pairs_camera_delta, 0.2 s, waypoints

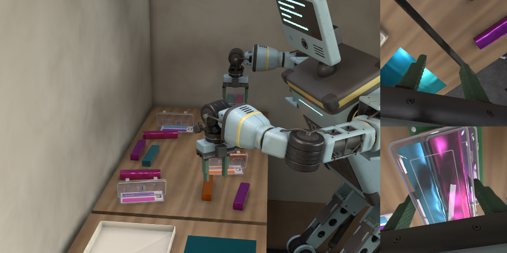R 209 -120 2603, 1 93 37, 99 4 -12, 87. L 80 153 1769, 1 93 36, 90 -17 40, 55. Base. Camera 950, 0 -93 -37

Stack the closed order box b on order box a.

R: position x=+25 y=+13 z=+2 rotation rx=-0.2 ry=+0.1 rz=-0.1 grip=-3 | L: position x=+0 y=-1 z=+0 rotation rx=+0.1 ry=+0.0 rz=+0.1 | base forward=+0 left=+0 turn_left=+0.0
